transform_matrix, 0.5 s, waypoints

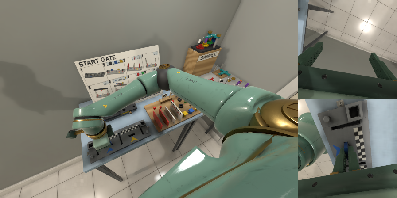R 408 0 36, 0 0 -100, 99 -17 0, 7. L 474 338 249, 0 0 -100, 0 100 0, 110. Base. Camera 156 -46 529, 54 -39 -74, -58 -81 0
right matrix: 0.172 0.985 0.002 0.408 0.985 -0.172 0.000 0.000 0.001 0.002 -1.000 0.036; gripper: 0.007
left matrix: -1.000 0.000 -0.001 0.474 0.000 1.000 0.000 0.338 0.001 0.000 -1.000 0.249; gripper: 0.110
base: 0.000 0.000 0.000

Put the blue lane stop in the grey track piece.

right matrix: 0.171 0.985 0.004 0.408 0.985 -0.171 0.001 -0.001 0.002 0.003 -1.000 0.026; gripper: 0.000
left matrix: -1.000 0.000 -0.001 0.474 0.000 1.000 0.000 0.338 0.001 0.000 -1.000 0.250
